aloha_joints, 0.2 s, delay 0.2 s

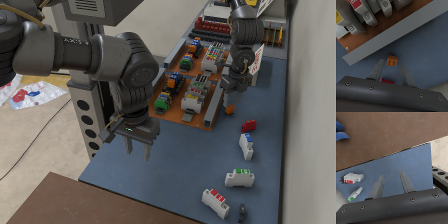R joints 94 80 -120 130 -69 -16 -126, 301 -459 173, 0 0 -100, -99 13 0, 42. L joints 75 -12 -115 56 -65 0 -64, 513 -34 63, -1 0 -100, 71 70 0, 44. Torso joints 919. Base. Camera 504 -872 712, -21 72 -66, 96 29 1
[1.315, -0.211, -2.000, 0.981, -1.128, -0.005, -1.120, 0.40, 1.633, 1.393, -2.090, 2.270, -1.204, -0.280, -2.192, 0.38, 0.919, 0.000, 0.000, 0.000]

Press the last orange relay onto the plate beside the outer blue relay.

[1.243, -0.252, -2.052, 0.839, -1.071, 0.019, -1.184, 0.14, 1.633, 1.393, -2.090, 2.272, -1.204, -0.281, -2.191, 0.38, 0.919, 0.000, 0.000, 0.000]
